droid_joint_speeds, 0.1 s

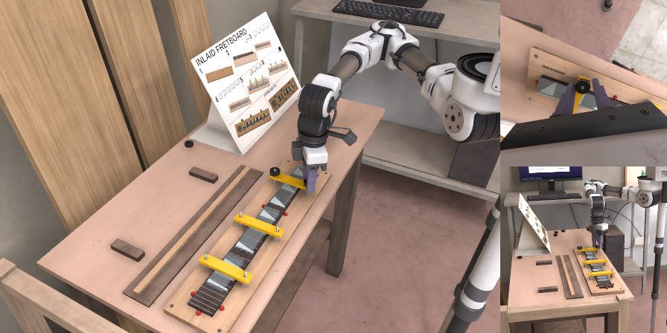R joints 43 93 -90 137 -88 88 -127, 536 141 60, 0 1 -100, -66 75 0, 33. Torso joints 616. Base. Camera 175 887 753, 46 -64 -62, -82 -57 -2

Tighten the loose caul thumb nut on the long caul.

[-0.01, 0.02, -0.01, 0.00, 0.00, -0.01, 0.50, 0.88, 0.000, 0.000, 0.000, 0.00]
